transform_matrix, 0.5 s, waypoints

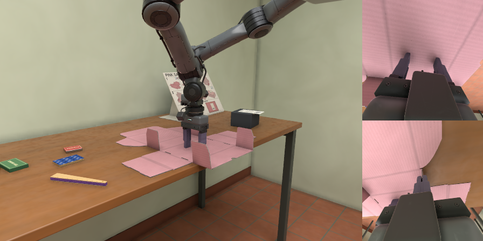R 568 -128 66, 0 1 -100, 0 -100 -1, 2. L 415 20 15, 0 0 -100, -100 0 0, 63. Base. Camera -228 715 326, 70 -68 -22, -70 -72 0
right matrix: 1.000 0.002 0.002 0.568 0.002 -1.000 0.008 -0.128 0.002 -0.008 -1.000 0.066; gripper: 0.002
left matrix: 0.000 -1.000 -0.001 0.415 -1.000 0.000 0.000 0.020 0.000 0.001 -1.000 0.015; gripper: 0.063
base: 0.000 0.000 0.000

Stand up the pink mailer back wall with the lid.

right matrix: 1.000 0.003 0.001 0.524 0.003 -1.000 -0.003 -0.127 0.001 0.003 -1.000 0.087; gripper: 0.004
left matrix: 0.007 -1.000 -0.001 0.415 -1.000 -0.007 0.000 0.020 0.000 0.001 -1.000 0.008; gripper: 0.064
